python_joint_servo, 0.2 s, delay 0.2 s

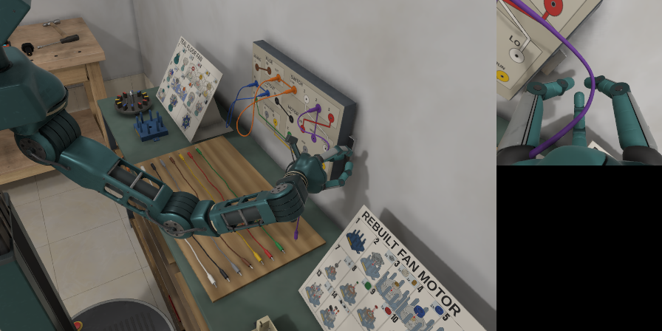R joints 43 54 67 77 -92 18, 700 -289 1172, 100 6 0, 6 -95 31, 20, tips 0 -18 152, 16 9 152, -16 9 152. Torso joints 624. Base. Camera 121 -834 1766, 38 67 -63, 88 -48 2
arm.servo_j([0.754, 0.949, 1.170, 1.351, -1.606, 0.307])
arm.gripper.move(0.020)
arm.move_thumb(0.000, -0.018, 0.152)
arm.move_index(0.016, 0.009, 0.152)
arm.move_middle(-0.016, 0.009, 0.152)
torso.move(0.624)
base.move(0.000, 0.000, 0.000)

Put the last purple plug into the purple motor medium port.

arm.servo_j([0.737, 0.860, 1.190, 1.329, -1.577, 0.222])
arm.move_index(0.015, 0.009, 0.153)
